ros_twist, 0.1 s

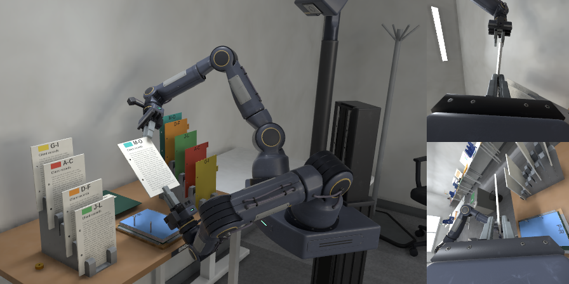R 500 -270 351, 25 83 -50, 44 -55 -71, 18. L 466 -114 207, 44 -56 70, 44 -55 -71, 3. Base. Camera 718 1175 746, -29 -92 -27, -95 29 4

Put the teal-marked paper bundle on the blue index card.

right_twist: {linear: {x: -0.062, y: -0.148, z: 0.074}, angular: {x: -0.13, y: -0.14, z: 0.00}}
right_gripper: {position: 0.018}
left_twist: {linear: {x: -0.053, y: 0.021, z: -0.083}, angular: {x: 0.22, y: 0.16, z: 0.00}}
left_gripper: {position: 0.000}
cmd_vel: {linear: {x: 0.000, y: 0.000}, angular: {z: 0.00}}
